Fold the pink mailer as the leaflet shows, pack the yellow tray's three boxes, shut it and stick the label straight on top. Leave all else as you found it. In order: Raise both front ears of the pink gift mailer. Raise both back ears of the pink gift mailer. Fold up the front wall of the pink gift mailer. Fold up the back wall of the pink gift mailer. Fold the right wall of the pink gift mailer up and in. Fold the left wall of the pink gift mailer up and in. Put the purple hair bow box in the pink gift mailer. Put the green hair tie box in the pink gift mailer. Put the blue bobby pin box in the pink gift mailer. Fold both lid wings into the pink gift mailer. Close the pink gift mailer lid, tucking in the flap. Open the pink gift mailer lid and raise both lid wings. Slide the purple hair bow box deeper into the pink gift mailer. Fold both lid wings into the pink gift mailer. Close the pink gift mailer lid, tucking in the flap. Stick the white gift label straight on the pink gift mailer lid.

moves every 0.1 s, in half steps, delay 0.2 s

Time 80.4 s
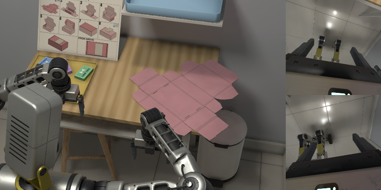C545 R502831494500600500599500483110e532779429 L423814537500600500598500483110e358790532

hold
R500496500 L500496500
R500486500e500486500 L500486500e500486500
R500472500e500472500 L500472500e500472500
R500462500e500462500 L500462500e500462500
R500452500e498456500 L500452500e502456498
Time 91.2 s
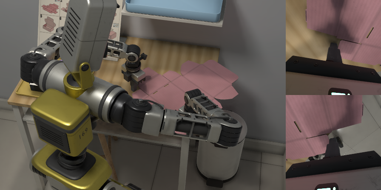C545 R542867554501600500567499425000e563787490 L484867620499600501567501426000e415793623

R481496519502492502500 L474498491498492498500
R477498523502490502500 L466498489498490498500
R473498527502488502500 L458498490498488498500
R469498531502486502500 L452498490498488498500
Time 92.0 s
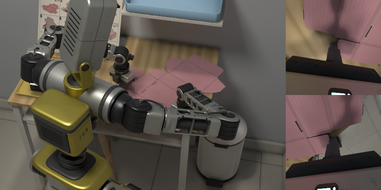C545 R535866561501600499577499436000e563790500 L468867618500600501577501436000e398793625

R469498531504486502500 L458498490498488498500
R473498527502488502500 L466498489498490498500
R477500525502490502500 L474498491498492498500
R483500519 L482498493498494498500
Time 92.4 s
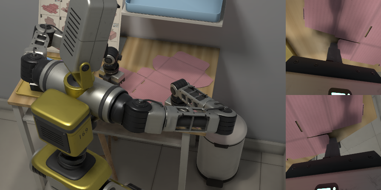C545 R530866566501600499582499442000e562791505 L458867617499600501582501443000e390791626

R487502513504496502500 L492498492
R490502508 L500498494
L504498496498500498500
hold
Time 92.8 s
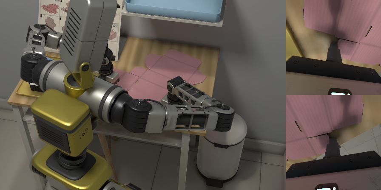C545 R528866569501600499584498446000e561792509 L453867616499600501585501447000e385791625

hold
R494492504509500516500 L506500496
R492486506517500527500 L508502498
R490480506521500531500
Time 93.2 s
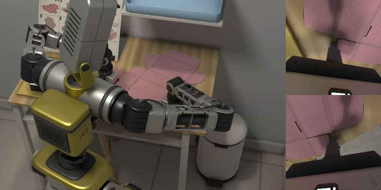C545 R528866569498600501584503446000e561792507 L453867616499600501585501447000e385791625

R488476509521500531500
R485474513521500533500
R479476515521500533500e502492464
R471478519521500531500
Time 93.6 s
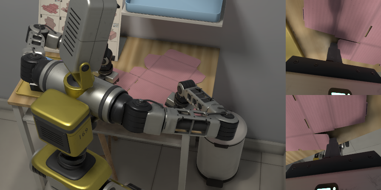C545 R526861570476596515581529449000e563790496 L453867616499600501585501447000e385791625

R463482524519500529500
R455490530513500519500
R461492530504500506500
R459496528498500496500
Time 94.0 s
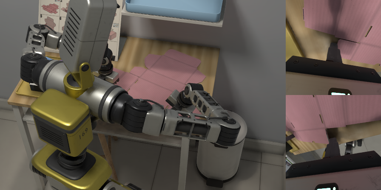C545 R519857574458587526573549453000e563791493 L453867616499600500585501447000e385791625

R457506528496500490500
R461518526493500486500
R467526521489500486500
R471526519489500486500
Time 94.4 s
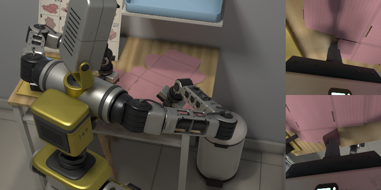C545 R510858580464590524576543452000e561793504 L453867616499600500585501447000e385791625

R473524517493500488500
R481524513496500494500
R490526506 L506502498
R496518502 L512502493
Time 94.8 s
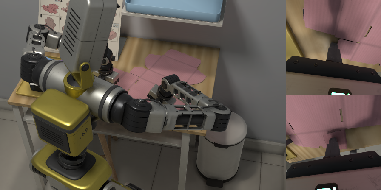C545 R505864584471594518579534450000e558797514 L453867616499600500585501447000e385791625

L516500491498500496500
L518494489491500486500
L518484489483502475500
L518476489479502467500
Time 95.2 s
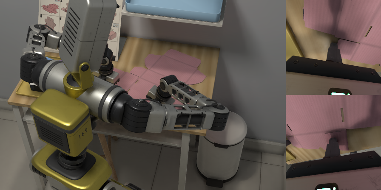C545 R505864584472594518580533450000e558797514 L454867616501600499585498447000e384791625

L520472489478500465500
L523472485478502465500
L529474481478502465500
L535478476479502467500
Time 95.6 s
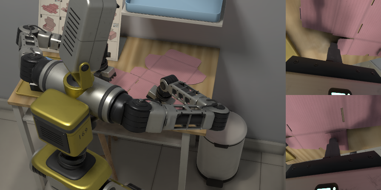C545 R505864584472594518580533449000e558797514 L455861615524596485581472449000e373790622

L541482472481500469500
L539486478487500483500
L539488476496500494500e526502509
L543496474502500502500e545500514
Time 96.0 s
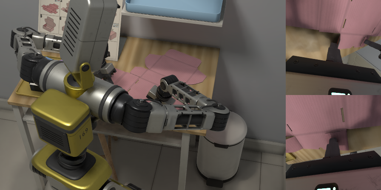C545 R505864584472594518580534449000e558797514 L462858611541587474574452453000e369792620

L543506472506500508500
L539518476509500514500
L535526478509500516500
L531526481509500514500
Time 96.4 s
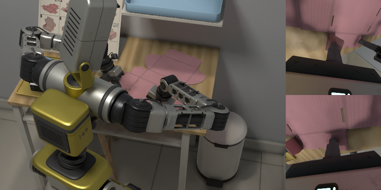C545 R505864584472594518580534450000e558797514 L472858605537590477576457452000e381793624

R494508500 L527522483507500512500
R494490500 L519524487
R500468500e508480500 L512522493
R528452503498500496500 L504494498
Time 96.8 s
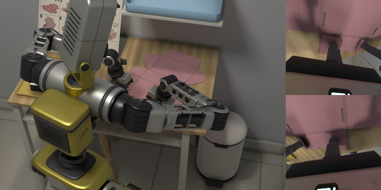C545 R504864584471594518580534450000e558797515 L477864601529594481579466450000e392796624

R558454507496500490500 L500468504502500500500
R579464519491500488500 L491454528504500504500
R589476528491500486500 L482454555506500510500
R592490538491500484500 L483466579507500514500e500460510
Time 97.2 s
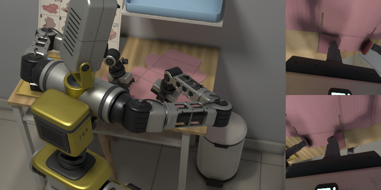C545 R515854586477596515581527448000e560790515 L477859603528595483580467449000e392794625

R592502544489500484500 L490478593509500516500
R592508548489500484500 L496490600509500516500
R590510548491500484500 L502502602509500514500
R586514546491500486500 L506508602511500514500
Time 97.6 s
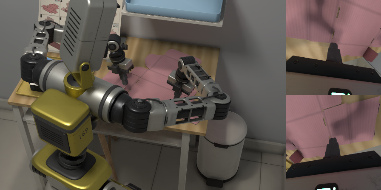C545 R535854595488599507584514447000e558787522 L474853622517598489583479448000e394787627

R580516545491500486500 L506510602511500516500
R568516539493500486500e470496553 L506514598511500516500
R551514530495500488500 L508518590511500514500
R529508517 L507516576509500512500
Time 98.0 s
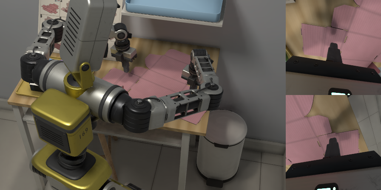C545 R552857605497600501584503446000e552787534 L475855644506600495584492447000e404786627

R510504506 L507514560506500508500
L503510534506500504500
hold
hold
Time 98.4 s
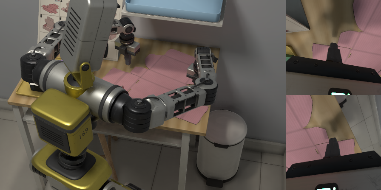C545 R556858607500600500584500446000e550787537 L477858657500600499585499447000e414787625

hold
R502522506500498500500 L504522500
R502542510 L506542500500498500500
R502546508 L506546500
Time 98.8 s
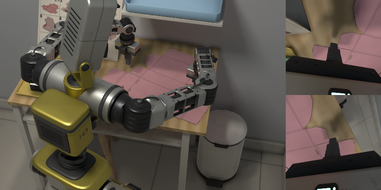C545 R556859608500600500585500447000e549788538 L477859657500600500585500447000e414788624

R500534504 L504534500
R490518506 L512518493e518502495
R480506511502500502500 L518506489
R484496509507500512500 L516504489
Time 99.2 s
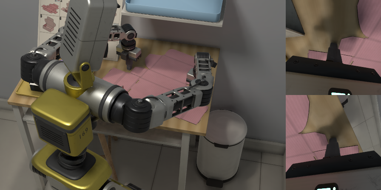C545 R556867609500600500585500447000e546792540 L478867657500600500585500448000e418791623

R492486504513500521500
R490478506519498529500
R486474511521498533500
R483474513521500533500
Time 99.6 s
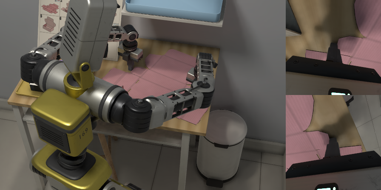C545 R554864610487599508584515448000e548793536 L479867656499600501585501448000e419791622

R477474515521500533500
R469476519521500533500
R463482524519498529500e500508496
R455490528511498518500
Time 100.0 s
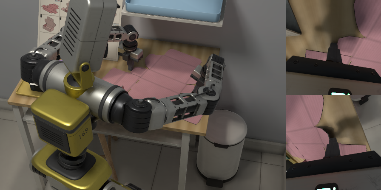C545 R551858612465591522577542452000e551795531 L479867656499600501585501448000e419791622

R459490528
R457496528498500496500
R457506528494500490500
R461518526491500488500
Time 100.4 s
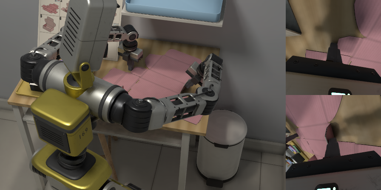C545 R542857617459588525575548454000e549795534 L479867656499600501585501448000e419791622

R467526521491500486500
R471528519491500486500
R473524517491500488500
R479524513496500492500
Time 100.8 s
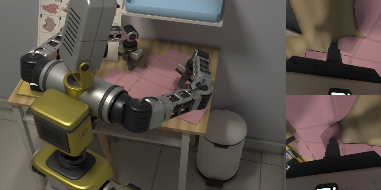C545 R534861622468593520579538451000e543795541 L479867656499600501585501447000e419791622

R488526507
R496520502 L512504491
L518502489498500496500
L519496487489500486500
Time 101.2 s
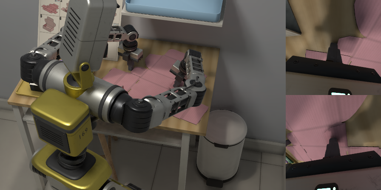C545 R531864624472594518580534451000e540796544 L479867656499600501585501448000e420791622

L519486487483502475500
L518476489481502469500
L519474487479500467500
L525476485476500465500
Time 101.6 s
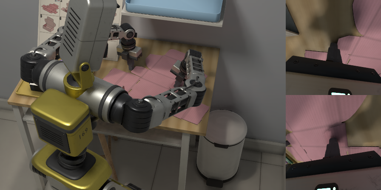C545 R532864624472594518580533450000e540796544 L480864655512599493584486448000e414792624

L529476481476502465500
L535478476479502467500
L543484472481502471500
L545492472489500480500
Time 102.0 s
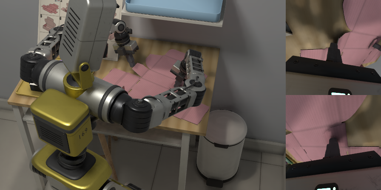C545 R532864624472594518580533450000e540796544 L484858653535591478578459452000e407794624

L541490476
L543496472502500504500
L545506472504500510500
L539520476507500514500
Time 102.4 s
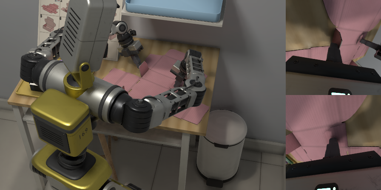C545 R532864624472594518580533450000e540796544 L494856647541588475574452454000e411796623

L533526481509500516500
L531526481509500514500e547492486
R494508500 L529524483509500512500
R494490500 L522526489
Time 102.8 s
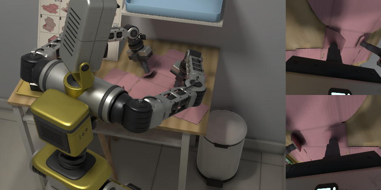C545 R532864624472594518580533451000e540796544 L501861642532593480579463451000e422795620

R498468498 L512522493
R519456487 L502494498
R541458474500498502500 L498470500
R547474466504486498500e535482466 L481456515
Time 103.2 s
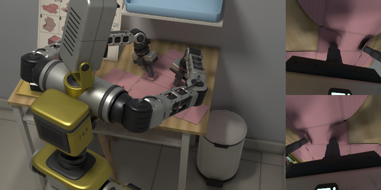C545 R533859623472594518580534451000e543794542 L504864640529594482580466451000e426795618

R538486462508472494500e532486465 L457458526500502500500
R520492459510464494500 L449474526504516502500
R502494454510464494500 L453488518506530502500
R484496455510464494500 L456496504508538502500
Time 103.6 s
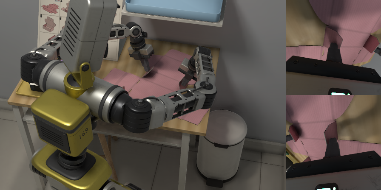C545 R540855616472594518587533464000e549791537 L498856644529594482579466449000e420792622

R470496461510464494500 L458496492508538502500
R459496474510464494500 L465496475510538502500e468488511
R453498486510464494500 L470496465510536504500
R450500502510464494500 L476494461508536504500
